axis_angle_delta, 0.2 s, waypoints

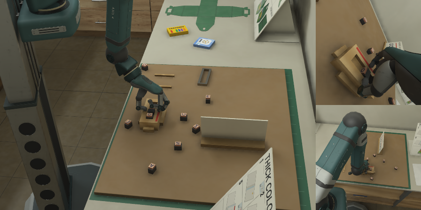R 365 -267 44, -9 -31 -94, 95 -30 0, 21, tips 17 22 106, 17 72 107, 6 43 75. Base. Camera 282 -1461 960, 7 80 -59, 99 -13 -6

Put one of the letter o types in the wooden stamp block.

position: -0.1 0.0 0.0; rotation: 0.98 0.10 -0.19 1.0; gripper: 1.4; thumb: 0.0 0.5 0.0; index: 0.0 -0.4 0.0; middle: 0.0 0.0 0.0
base: 0.1 0.0 0.0
